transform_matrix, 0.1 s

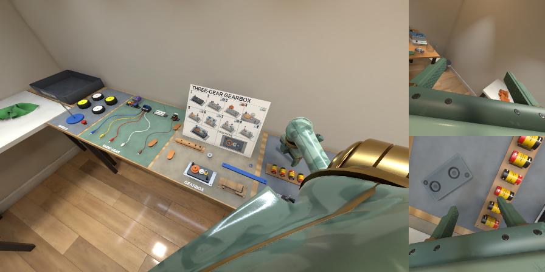R 206 -569 84, -10 -26 -96, -94 35 0, 74. L 222 634 610, 32 95 -7, 91 -28 29, 110. Base. Head -31 48. Camera 106 -41 640, 57 -34 -75, -52 -85 0
right matrix: -0.335 -0.937 -0.099 0.206 -0.899 0.349 -0.264 -0.569 0.282 0.000 -0.959 0.084; gripper: 0.074
left matrix: -0.254 0.914 0.316 0.222 0.156 -0.284 0.946 0.634 0.955 0.289 -0.071 0.610; gripper: 0.110
base: 0.000 0.000 0.000
head: -0.546 0.846

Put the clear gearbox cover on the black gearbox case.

right matrix: -0.476 -0.871 -0.119 0.209 -0.843 0.491 -0.218 -0.581 0.249 -0.003 -0.969 0.083; gripper: 0.078
head: -0.544 0.846
